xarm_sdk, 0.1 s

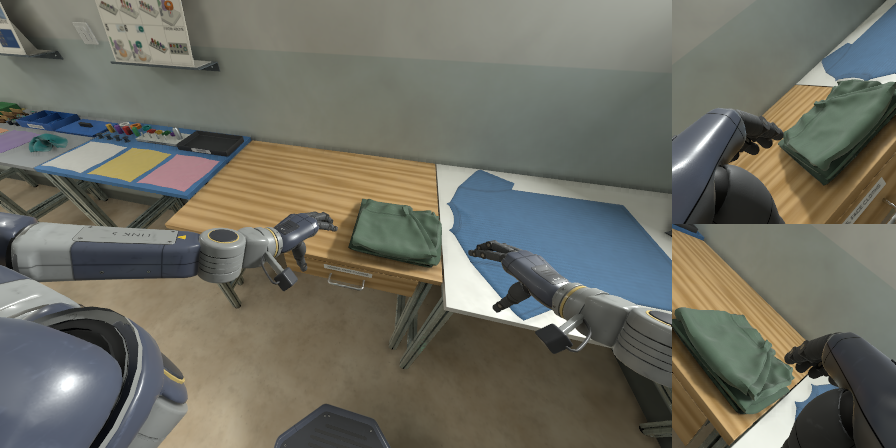R 452 -222 332, 34 23 -91, 81 42 41, 96, tips 15 -12 123, 21 106 124, 4 106 125, -12 107 122, -27 101 104. L 446 149 332, 34 -22 -91, -84 37 -40, 96, tips 15 12 123, 21 -106 124, 4 -107 125, -13 -107 122, -28 -102 104. Base. Head 14 46. Camera 111 20 778, 67 17 -72, 25 -97 0
right.set_servo_cartesian([452.1, -222.4, 332.0, 156.0, -2.8, 118.6])
right.set_gripper_position(850)
right.move_thumb(15.1, -12.2, 123.0)
right.move_index(21.0, 106.0, 124.0)
right.move_middle(3.9, 106.3, 125.2)
right.move_ring(-12.4, 107.1, 122.0)
right.move_little(-27.5, 101.2, 103.9)
left.set_servo_cartesian([446.5, 149.3, 331.9, -156.1, -3.3, -115.4])
left.set_gripper_position(850)
left.move_thumb(14.7, 11.9, 122.9)
left.move_index(21.0, -105.9, 124.0)
left.move_middle(4.2, -106.5, 125.1)
left.move_ring(-12.7, -106.7, 121.5)
left.move_little(-27.5, -101.9, 103.6)
base.move(0.0, 0.0, 0.0)
head.move(14.3, 45.9)

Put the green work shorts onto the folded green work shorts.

right.set_servo_cartesian([451.8, -222.4, 332.2, 156.1, -2.8, 118.6])
right.move_thumb(15.2, -12.4, 123.5)
right.move_index(21.0, 105.4, 124.2)
right.move_middle(3.9, 106.5, 125.2)
right.move_ring(-12.4, 107.1, 122.1)
right.move_little(-28.0, 104.1, 102.2)
left.set_servo_cartesian([446.1, 149.2, 332.0, -156.1, -3.3, -115.4])
left.move_thumb(14.8, 12.0, 122.9)
left.move_index(20.9, -105.2, 124.3)
left.move_middle(4.2, -106.5, 125.2)
left.move_ring(-12.6, -107.0, 121.7)
left.move_little(-28.1, -104.2, 102.0)
base.move(0.1, 0.0, 0.0)
head.move(12.4, 45.5)
